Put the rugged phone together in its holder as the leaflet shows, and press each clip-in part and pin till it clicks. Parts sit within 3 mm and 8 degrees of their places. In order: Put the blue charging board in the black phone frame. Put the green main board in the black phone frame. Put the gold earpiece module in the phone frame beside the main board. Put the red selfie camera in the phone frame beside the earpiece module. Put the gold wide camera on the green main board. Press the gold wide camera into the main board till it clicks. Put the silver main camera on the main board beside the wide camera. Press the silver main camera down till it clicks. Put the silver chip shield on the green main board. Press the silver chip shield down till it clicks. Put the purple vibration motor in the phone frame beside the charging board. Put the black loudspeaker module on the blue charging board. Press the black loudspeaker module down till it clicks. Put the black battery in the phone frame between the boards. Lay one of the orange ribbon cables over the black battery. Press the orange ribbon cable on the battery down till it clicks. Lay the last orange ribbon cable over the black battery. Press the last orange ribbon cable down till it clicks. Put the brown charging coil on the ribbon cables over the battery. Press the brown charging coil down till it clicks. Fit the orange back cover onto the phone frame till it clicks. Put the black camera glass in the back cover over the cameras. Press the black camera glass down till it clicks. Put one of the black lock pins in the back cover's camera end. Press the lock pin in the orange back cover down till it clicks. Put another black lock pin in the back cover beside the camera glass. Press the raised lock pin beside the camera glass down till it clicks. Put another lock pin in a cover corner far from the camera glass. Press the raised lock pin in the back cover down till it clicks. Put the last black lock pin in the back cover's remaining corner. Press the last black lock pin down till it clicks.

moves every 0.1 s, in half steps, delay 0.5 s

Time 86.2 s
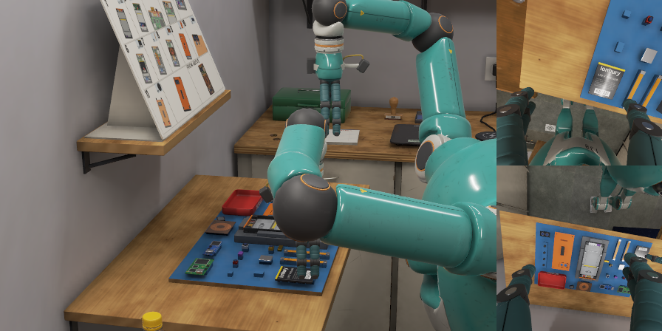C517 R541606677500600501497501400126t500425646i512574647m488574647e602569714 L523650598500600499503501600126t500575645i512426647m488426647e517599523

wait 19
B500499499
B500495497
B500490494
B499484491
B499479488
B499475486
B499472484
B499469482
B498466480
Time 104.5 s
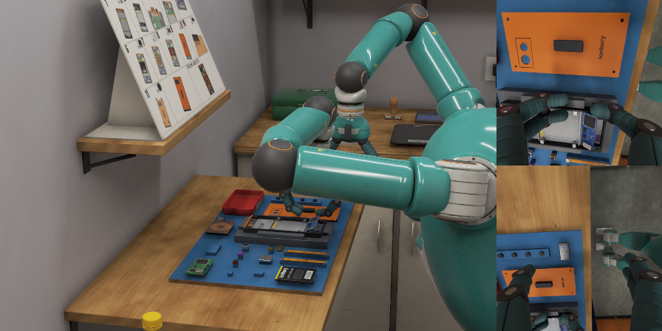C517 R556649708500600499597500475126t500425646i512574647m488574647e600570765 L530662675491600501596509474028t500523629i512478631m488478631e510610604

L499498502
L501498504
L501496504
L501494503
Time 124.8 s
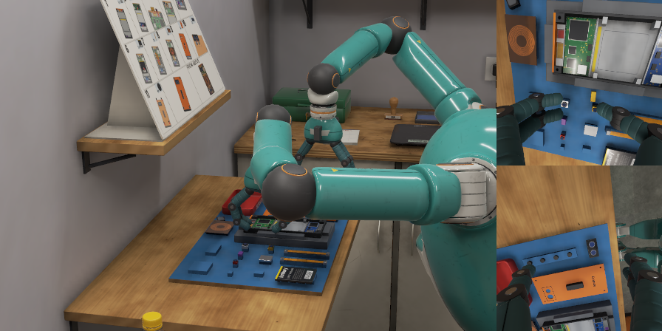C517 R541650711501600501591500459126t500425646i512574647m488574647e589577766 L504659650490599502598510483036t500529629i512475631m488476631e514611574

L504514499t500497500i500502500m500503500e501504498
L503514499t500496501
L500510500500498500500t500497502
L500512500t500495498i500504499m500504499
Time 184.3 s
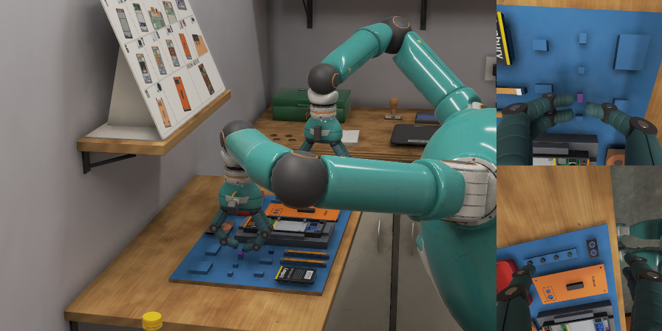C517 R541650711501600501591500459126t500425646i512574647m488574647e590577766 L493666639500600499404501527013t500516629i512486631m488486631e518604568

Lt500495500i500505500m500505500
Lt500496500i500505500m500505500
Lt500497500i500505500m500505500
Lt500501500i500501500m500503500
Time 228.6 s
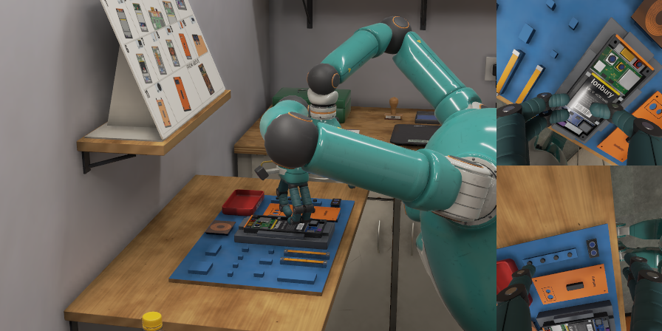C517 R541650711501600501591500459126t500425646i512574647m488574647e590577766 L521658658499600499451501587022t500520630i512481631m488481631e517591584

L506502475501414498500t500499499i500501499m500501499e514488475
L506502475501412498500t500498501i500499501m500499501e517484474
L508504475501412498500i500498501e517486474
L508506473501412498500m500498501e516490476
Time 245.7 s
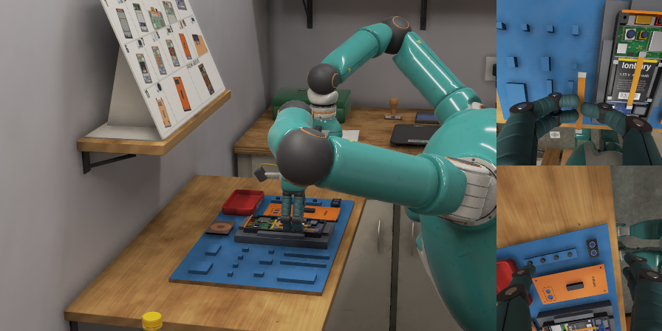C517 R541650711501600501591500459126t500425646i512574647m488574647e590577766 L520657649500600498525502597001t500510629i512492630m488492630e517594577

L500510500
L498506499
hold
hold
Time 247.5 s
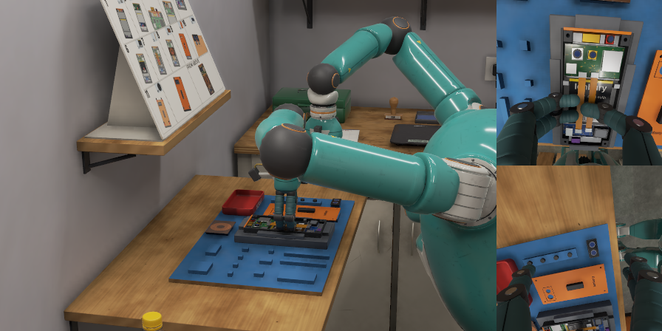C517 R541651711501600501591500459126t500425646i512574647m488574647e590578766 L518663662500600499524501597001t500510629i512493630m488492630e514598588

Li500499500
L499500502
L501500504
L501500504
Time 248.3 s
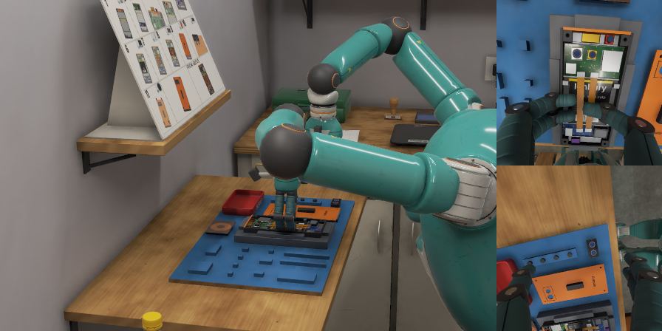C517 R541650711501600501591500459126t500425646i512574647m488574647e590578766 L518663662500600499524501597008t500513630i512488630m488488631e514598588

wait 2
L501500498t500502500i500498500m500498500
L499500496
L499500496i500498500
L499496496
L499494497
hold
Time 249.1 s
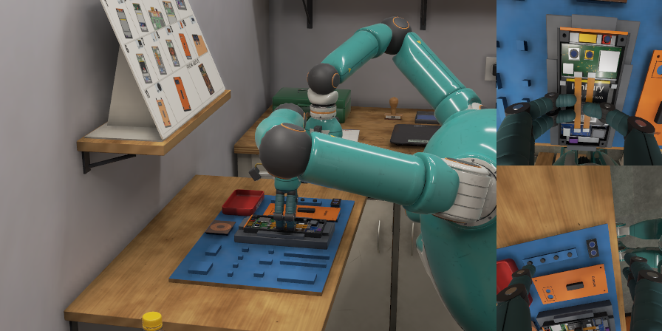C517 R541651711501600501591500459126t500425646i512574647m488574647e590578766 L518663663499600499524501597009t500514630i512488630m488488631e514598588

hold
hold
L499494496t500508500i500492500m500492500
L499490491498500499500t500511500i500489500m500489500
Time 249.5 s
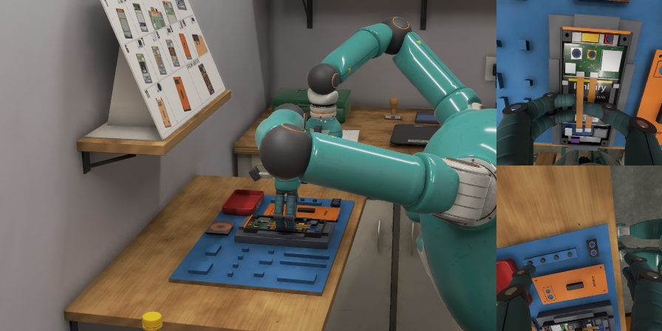C517 R541650711501600501591500459126t500425646i512574647m488574647e590578766 L518663662499600499524501597012t500515630i512486631m488486631e514597588

L497492484496500501500
L495498477496500501500
L494506479496500499500
L496510486496500499500
hold
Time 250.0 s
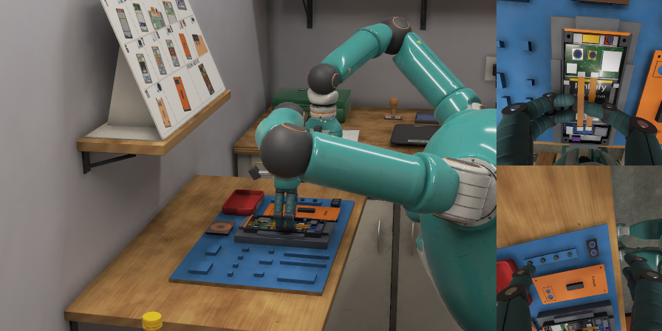C517 R541651711501600501591500459126t500425646i512574647m488574647e590578766 L518662661499600499524501597020t500519630i512483631m488483631e514597587

L501504498
L500510500
L499516502
L501518503
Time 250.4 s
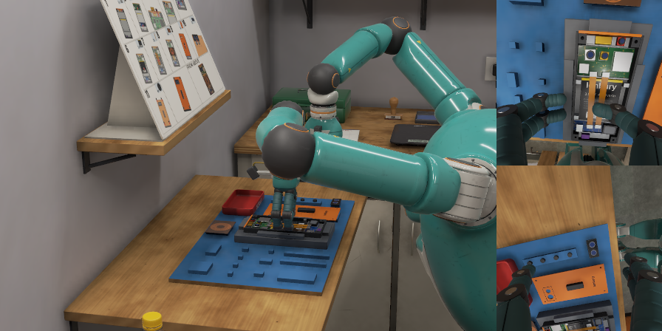C517 R541650711501600501591500459126t500425646i512574647m488574647e590578766 L517662657500600496524504597034t500526630i512475631m488475631e514597585

L500522500
L500522500
L500524500t500503503
Lt500503504
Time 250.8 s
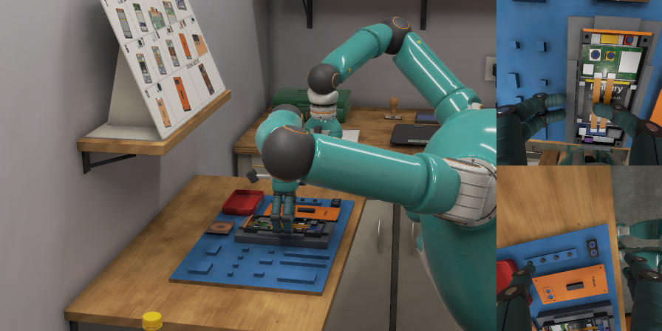C517 R541650711501600501591500459126t500425646i512574647m488574647e590578766 L517663657500600496524504597033t500526629i512475631m488475631e514598585

L499524497t500504505
Lt500504506i500500502m500500502
Lt500505506
hold
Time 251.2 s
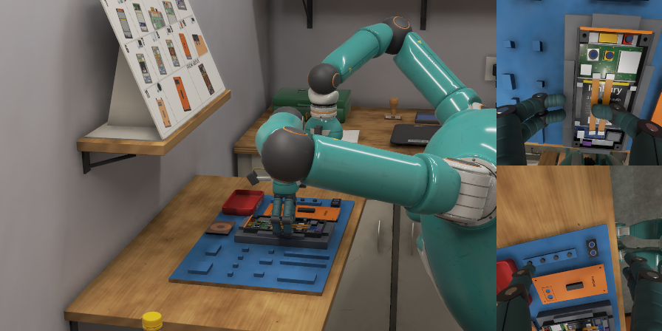C517 R541650711501600501591500459126t500425646i512574647m488574647e590578766 L517664658499600496524504597032t500524627i512475630m488475630e514598585

Lt500506506i500499502m500499502
L499522497t500506507
L499508496i500499503m500499503
L497490495t500512507i500494503m500493503
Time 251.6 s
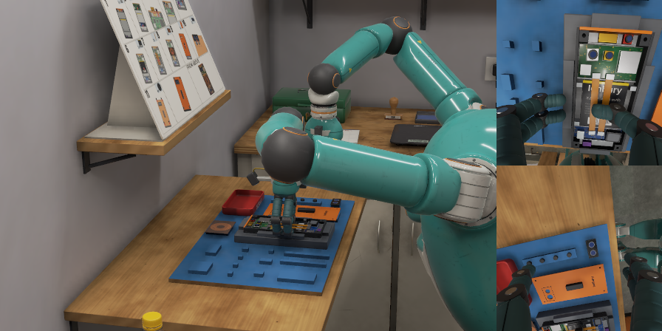C517 R541651711501600501591500459126t500425646i512574647m488574647e589578766 L517664658499600497524503597032t500524627i512475630m488475630e514599585

L494470498t500520510i500484509m500485509e506480502
L487454507t500527511i500487508m500488508e508470509
L464444522501502503500t500511505
L436446536t500498500
L413466550502502501500t500495499
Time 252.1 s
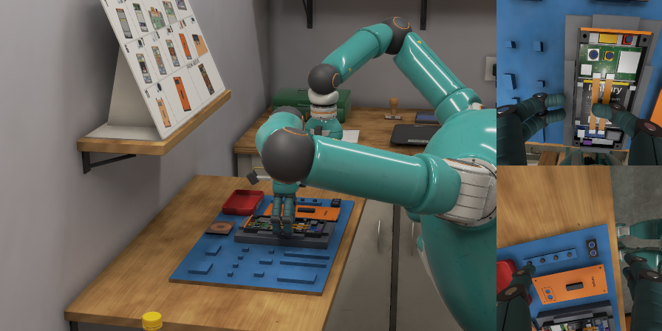C517 R541651711501600501591500459126t500425646i512574647m488574647e589578766 L517663657500600496524504597037t500527631i512474632m488473632e514598584

L402492557503502503500t500494498
L408522553
L422546542503500503500
L449556528
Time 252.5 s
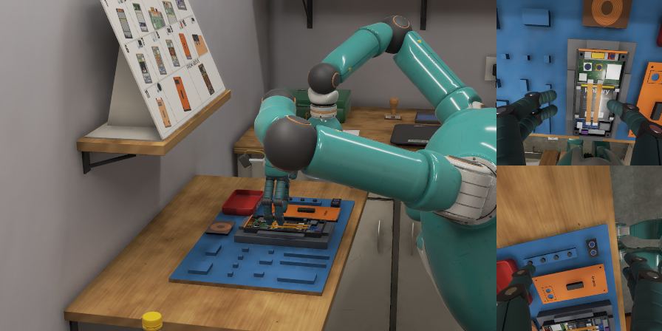C517 R541650711501600501591500459126t500425646i512574647m488574647e590577766 L509652661499600496525504597068t500546641i512460640m488461640e515593588

L474552515
L490538505
L497524501
L500512500
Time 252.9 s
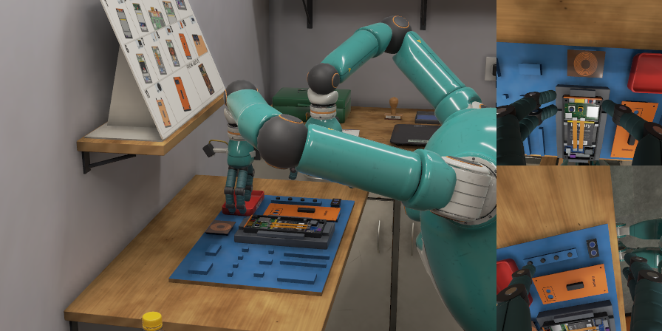C517 R541650711501600501591500459126t500425646i512574647m488574647e590577766 L490655673498600498526502597063t500540639i512460640m488461640e512598601

L500506500
hold
L500502500
hold
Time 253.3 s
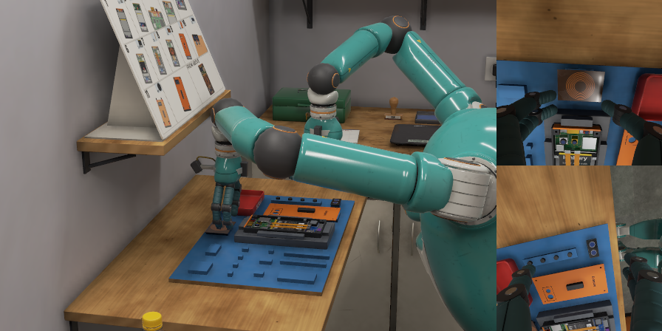C517 R541650711501600501591500459126t500425646i512574647m488574647e590577766 L486663675497600499526502597062t500540639i512460640m488461640e511603604

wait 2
L500504500
L498510499499502497500
L498512499
L500512500
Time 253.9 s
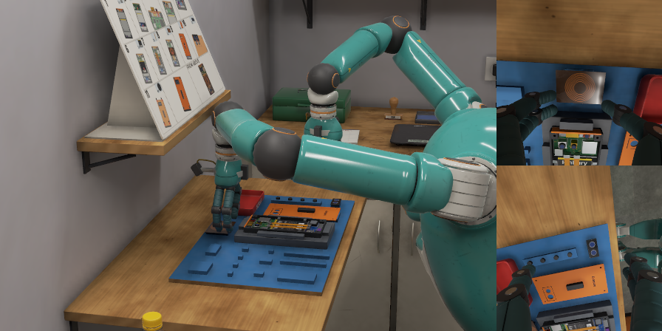C517 R541650711501600501591500459126t500425646i512574647m488574647e590577766 L486664675497600499526502597062t500540639i512460640m488461640e511603603

L500508500
L500506500i500501500
Lt500498498m500504494
Lt500495494m500505493
L500506500m500504494
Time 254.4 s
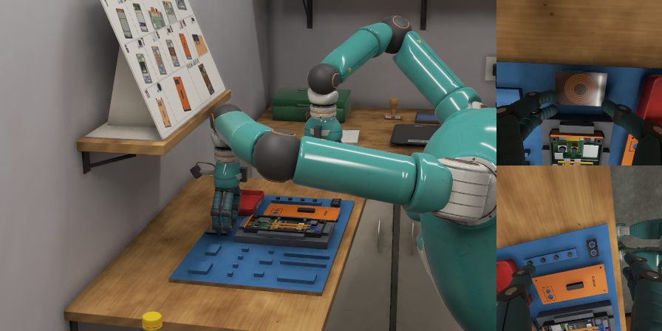C517 R541650711501600501591500459126t500425646i512574647m488574647e590577766 L486666675498600498527502596062t500540639i512460640m488461640e511605604

Li500501500
Lt500498502i500503500m500500501
Lt500499505i500505500m500501501
hold
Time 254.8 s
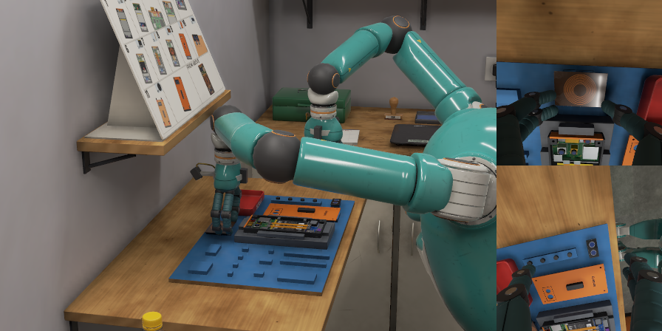C517 R541651711501600501591500459126t500425646i512574647m488574647e590577766 L486666675498600499527502596059t500539636i512460640m488465635e511605604

Lt500498501i500505498m500502498
Lt500497499
hold
hold
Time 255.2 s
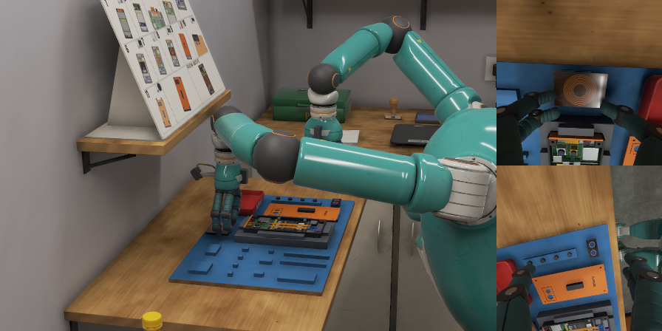C517 R541650711501600501591500459126t500425646i512574647m488574647e590577766 L486666675498600498527502596057t500537636i512460640m488467634e511605604

L499502497i500504499m500501500
L501496498t500498499
L505478497t500497499
L516460495i500504499m500501499e507468492
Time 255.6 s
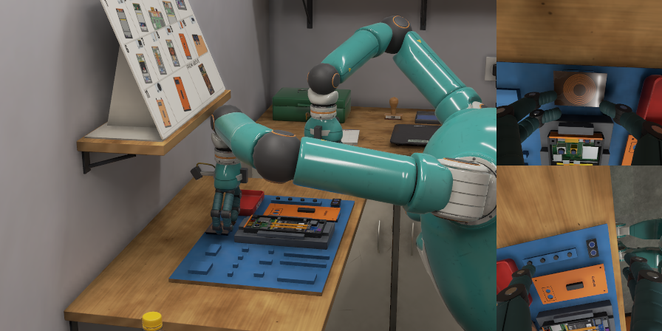C517 R541651711501600501591500459126t500425646i512574647m488574647e590577766 L486666675498600499527502596054t500537636i512462638m488469632e511605604

L543452489e507464477
L572454483e510464468
L591464477501500498500t500496497i500506497m500501498
L601480471
L603494472499498496500
L594502475
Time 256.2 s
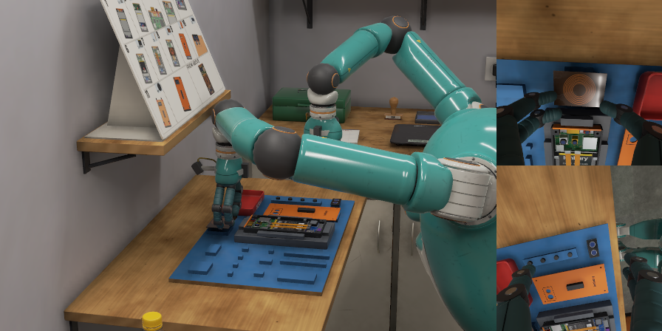C517 R541651711501600501591500459126t500425646i512574647m488574647e590577766 L491659673498600498527502596054t500537636i512461638m488470632e512600601

L573512481
L550518489
L525518495
L509516499
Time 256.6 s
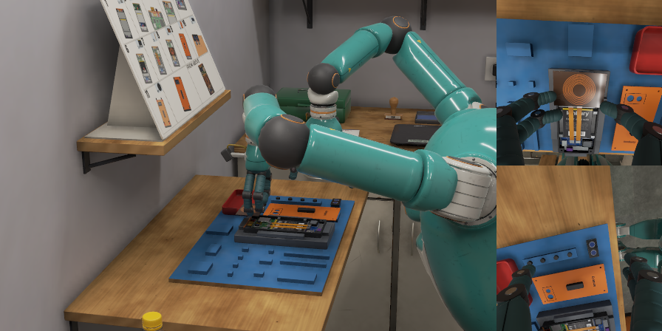C517 R541650711501600501591500459126t500425646i512574647m488574647e590577766 L512654668499600499526501597054t500537634i512461637m488471630e514594593

L502512501
L500506500
hold
hold
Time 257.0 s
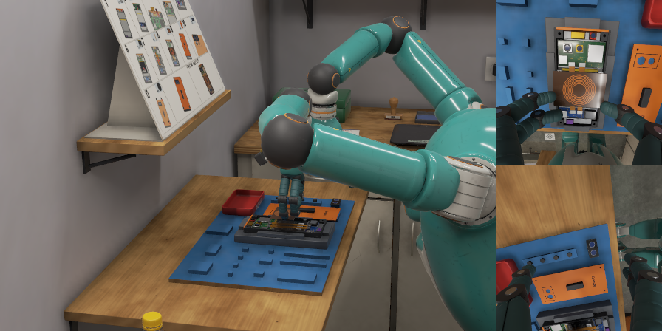C517 R541650711501600501591500459126t500425646i512574647m488574647e590577766 L523657665499600499526501597054t500537634i512461636m488471630e514594591

hold
hold
hold
L500506500
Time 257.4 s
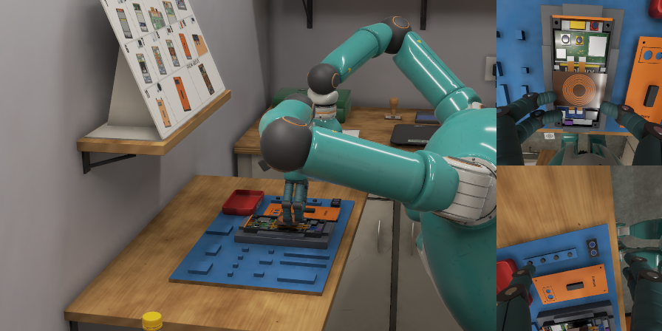C517 R541650711501600501591500459126t500425646i512574647m488574647e590577766 L523659665500600499526501597054t500537634i512461636m488471630e514595591

L500512500502500501500
L500512500
L500510500
hold
Lt500497499i500505499
L500498500t500499500i500502500
L500494500t500501501i500499501m500499500
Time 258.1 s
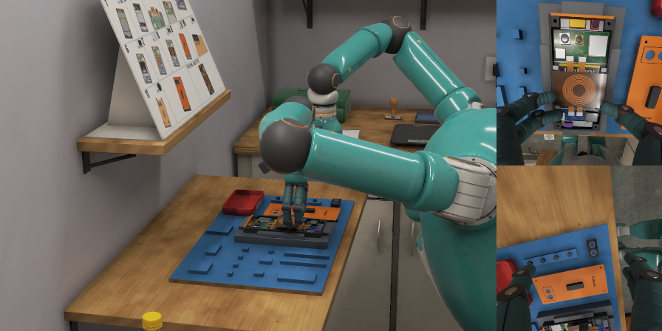C517 R541651711501600501591500459126t500425646i512574647m488574647e590577766 L523660665500600499526501597054t500537634i512461636m488471630e514596590

L500492500t500502503i500497503m500498500
L500492500t500503505i500496505m500496503
Lt500503505i500498505m500491511e503490497
Li500501502
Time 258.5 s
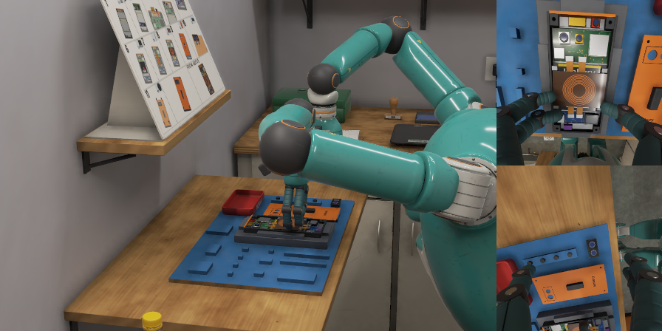C517 R541650711501600501591500459126t500425646i512574647m488574647e590577766 L523661665500600499526501597055t500538634i512461637m488471630e513597591

Lt500500501i500503500m500494507
hold
hold
hold
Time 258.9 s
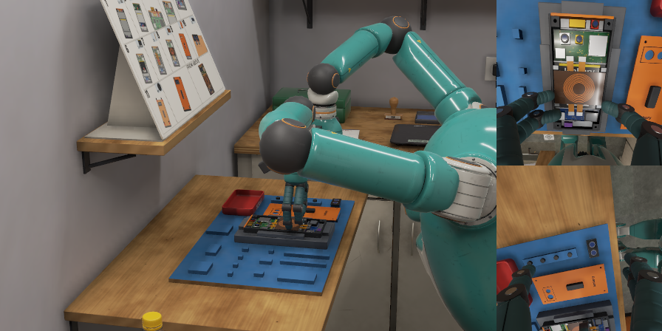C517 R541651711501600501591500459126t500425646i512574647m488574647e590577766 L523660665500600500526500597062t500541639i512457641m488466634e514595590

hold
hold
L495482496t500496495i500506493m500505493
L490468491498500499500t500495493
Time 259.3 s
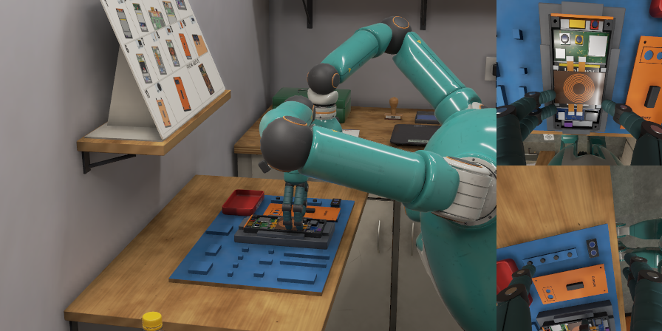C517 R541650711501600501591500459126t500425646i512574647m488574647e590577766 L523660665500600500526501597064t500541640i512459641m488460641e514595590

L476482476496500501500i500505493m500505493
L465508466493500502500i500504495m500505495
L471530474i500503496
L485538489t500499498m500502498
L497526497498500499500t500498497
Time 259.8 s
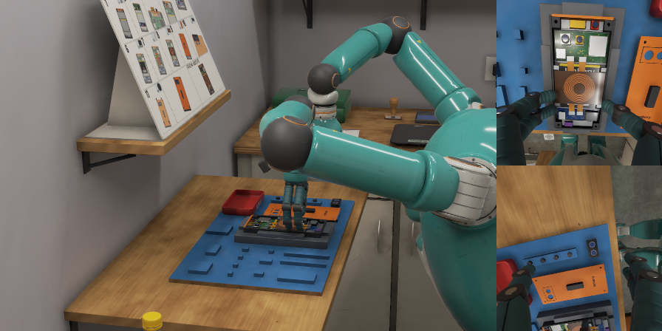C517 R541650711501600501591500459126t500425646i512574647m488574647e590577766 L522656664500600499526501597055t500537636i512465636m488464636e515594589

L500512500t500497499
L500508500t500498502i500503499m500503499
L499514502t500495501i500506498m500505498
L500518500t500501500i500499500m500499500
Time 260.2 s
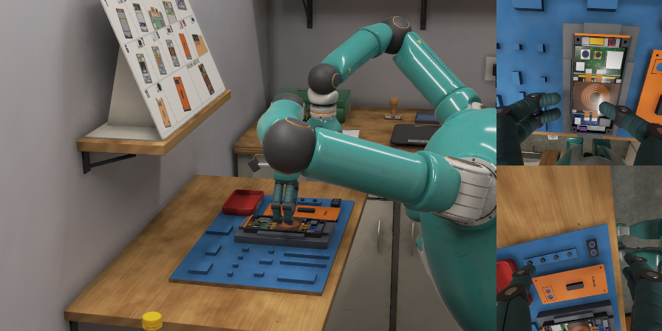C517 R541651711501600501591500459126t500425646i512574647m488574647e590577766 L517661659499600496526504597049t500535632i512469631m488469631e514597586

L501522498t500501499
L499524497i500497501m500497501
L499522497
L499520496
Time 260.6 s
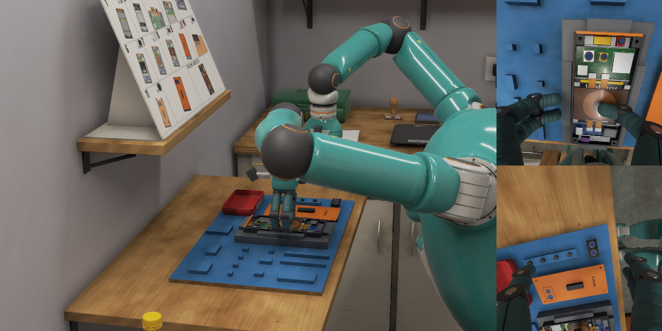C517 R541650711501600501591500459126t500425646i512574647m488574647e590577766 L517662659499600496526504597043t500531630i512471630m488471630e514598586

Lt500502504
Lt500503505
Lt500503506
Li500499501
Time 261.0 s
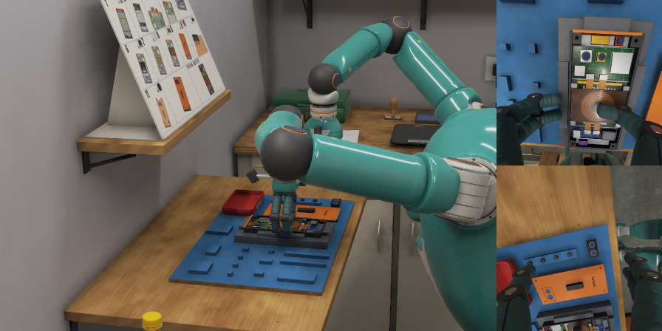C517 R541650711501600501591500459126t500425646i512574647m488574647e590577766 L517664660499600497526503597044t500531626i512469630m488469630e514599586

Lt500504507
R497496501 L499518496
R499480504 L500506494t500505507
R503460511 L500492494t500499505i500504500m500504500
R509444532500496500500 L504482508t500489501i500511499m500512500
R515438557500494500500 L510474528t500490498i500512499m500512500e501478536
R525448581500492500500 L520472557500500500500t500490498i500507500m500505500e500478554
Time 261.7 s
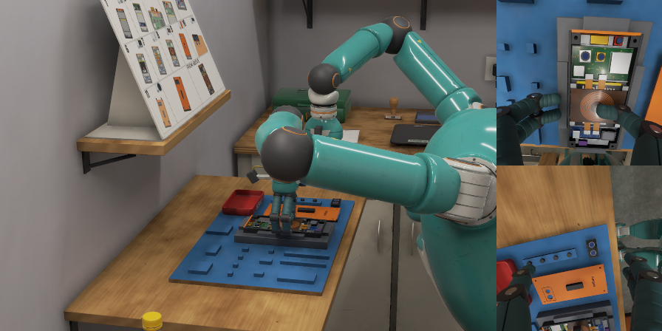C517 R541650711501600501591500460126t500425646i512574647m488574647e590577766 L517663660499600498526502597045t500530628i512469631m488469630e514598586

R530464598502490501500 L527480580t500499499i500505500m500505500e498486579
R532480605502488501500 L530492596503500499500i500503500m500503500e500492592
R534490605501488498500 L531498602t500500499e505496598
R531500600501488498500 L530508596t500497500
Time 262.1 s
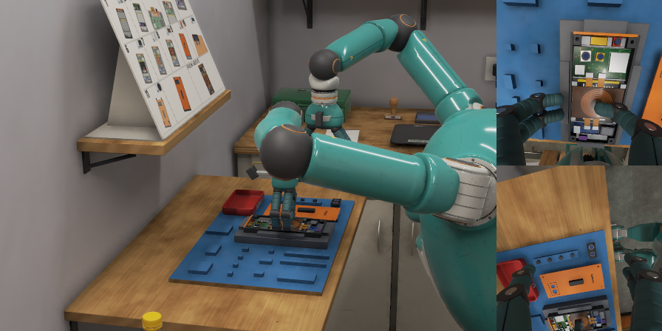C517 R544638720500600500593500462126t500425646i512574647m488574647e597577770 L518659663500600496525504597027t500523630i512478630m488479631e514596589

R528508591502490501500 L530516585504502501500t500497498i500503499m500503499
R522518570502492501500 L520526563t500498500i500501500m500501500
R515520547 L513530540503500499500t500497499i500503499m500503499
R507516523503498499500 L505526518t500500501i500499501m500499501
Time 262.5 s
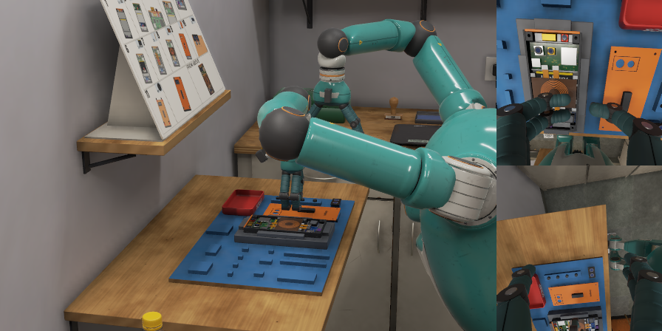C517 R551633743501600500596500471126t500425646i512574647m488574647e612584781 L525657683500600497525503597023t500521629i512482630m488482630e514594608

R502512507 L501518504
L501510498
L501506498m500499500
hold
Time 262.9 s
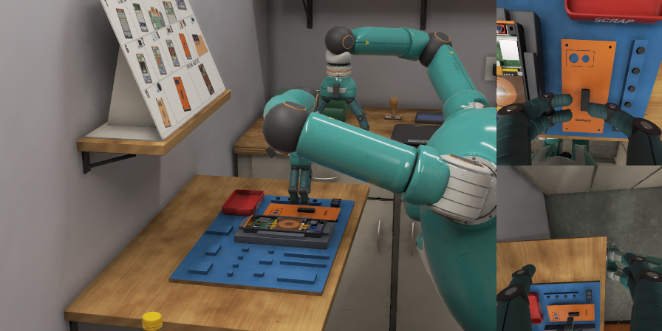C517 R555637756500600501597500475126t500425646i512574647m488574647e621592787 L529663696500600498526502597017t500518629i512484630m488484630e516597622

L500502500
hold
hold
hold
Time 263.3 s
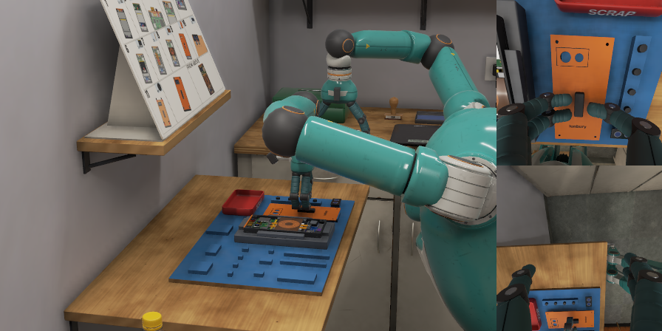C517 R555638757500600501597500476126t500425646i512574647m488574647e622593787 L529665696500600498526502597019t500519629i512483631m488483631e516599623

L500504500499500502500
L503510499501498503500
L503512499
L500512500
L500508500
L500504500
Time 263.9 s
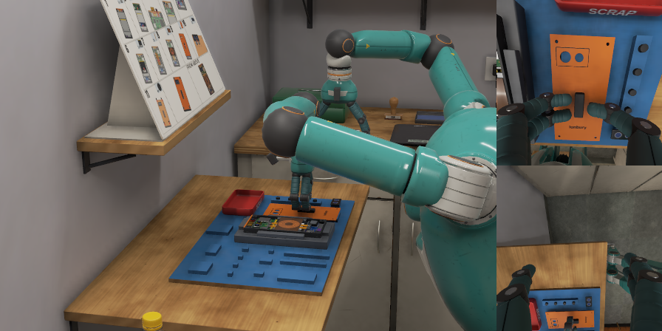C517 R555638757500600501597500476126t500425646i512574647m488574647e622593787 L529666696499600498526502597019t500519629i512483631m488483631e516599623

hold
Lt500495500i500505500m500504500
Lm500505500
Lt500495500i500505500m500505500
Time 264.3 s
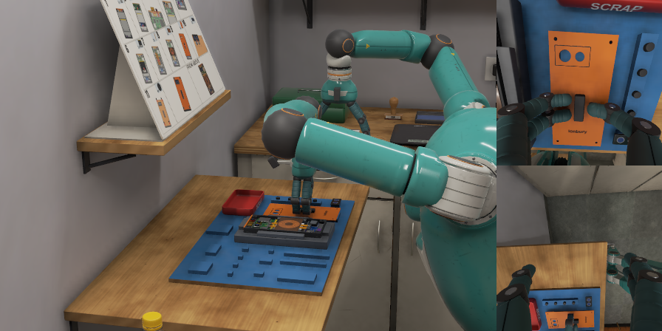C517 R555638757500600501597500476126t500425646i512574647m488574647e622593787 L529668696499600499525501597019t500519629i512483631m488483631e515600623

Lt500499500i500505500m500505500
Lt500498498i500503498m500503498
Lt500491494i500508495m500508495
Lt500484489i500513492m500512492
Lt500483488i500513492m500513492
